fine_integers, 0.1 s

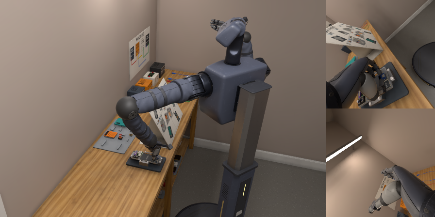R 527 -295 632, 63 77 11, 77 -64 5, 96, tips 15 -12 123, 21 106 124, 4 106 125, -13 107 122, -28 104 102. L 203 316 50, 7 2 -100, -64 77 -3, 6, tips 17 -32 107, 19 -60 109, 6 -45 65, -10 -42 57, -22 -42 52. Base. Camera -921 1058 1135, 71 -49 -50, -55 -83 4
52690,-29508,63216,-15795,-7982,-18064,9600,1494,-1205,12306,2112,10565,12424,395,10632,12532,-1255,10668,12163,-2813,10436,10223,20290,31598,4990,-10463,28787,-41,552,1702,-3186,10684,1858,-5981,10860,619,-4495,6455,-962,-4247,5733,-2181,-4152,5233,0,0,0

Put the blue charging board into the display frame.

52715,-29504,63208,-15775,-7993,-18088,9600,1492,-1200,12307,2112,10562,12425,393,10631,12533,-1256,10666,12164,-2813,10435,10223,20335,31639,4530,-10777,28672,-28,0,1687,-3472,10491,1907,-5500,10598,622,-4419,6521,-968,-4264,5718,-2157,-4158,5242,-8,0,-1
